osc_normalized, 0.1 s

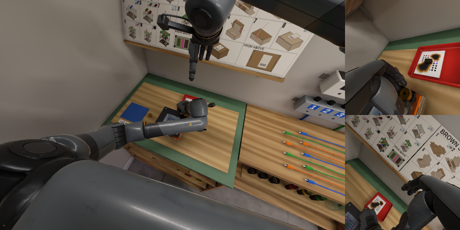R 503 49 453, 0 0 -100, 100 0 0, 96, tips 17 -13 122, 29 106 123, 6 107 125, -18 107 121. L 540 61 105, 0 -1 -100, -71 -70 1, 35, tips 17 -21 123, 26 -72 124, 6 -72 125, -13 -40 66. Base. Head 16 56. Camera 119 19 712, 54 15 -83, 28 -96 0

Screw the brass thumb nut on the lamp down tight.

[0.000, 0.000, 0.000, 0.000, 0.000, 0.000, -1.00, 0.000, 0.000, 0.000, 0.000, 0.000, 0.000, 0.000, 0.000, 0.000, 0.000, 0.000, 0.000, 0.008, 0.003, -0.002, 0.001, -0.001, 0.195, 0.28, 0.000, 0.000, 0.000, 0.000, 0.000, 0.000, 0.000, 0.000, 0.000, 0.000, 0.000, 0.000, 0.000, 0.000, 0.000, 0.000, 0.000]
